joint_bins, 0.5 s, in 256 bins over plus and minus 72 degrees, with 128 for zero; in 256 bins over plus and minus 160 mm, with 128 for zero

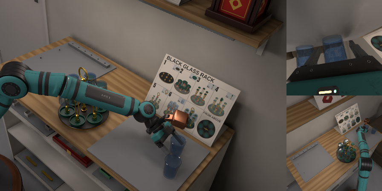R joints 60 30 81 -61 34 78, 472 -938 39, -9 -83 -54, 99 -10 0, 92. Base. Camera -449 -1083 1064, 73 27 -63, 42 -90 11

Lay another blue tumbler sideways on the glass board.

128 128 128 129 129 127 55 128 128 128
